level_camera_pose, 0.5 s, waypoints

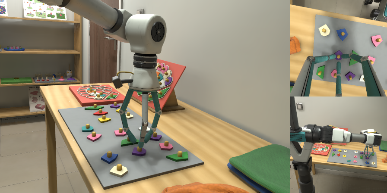R 6 298 631, 0 100 0, -14 0 99, 22, tips 0 -17 200, 15 9 199, -15 9 199. Base. Camera 1125, 2 26 96, 100 -6 0
R501575408500600500486500599022t500500500i500500500m500500500 B500500500

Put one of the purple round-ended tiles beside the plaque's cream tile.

R501579408500600500486500599022
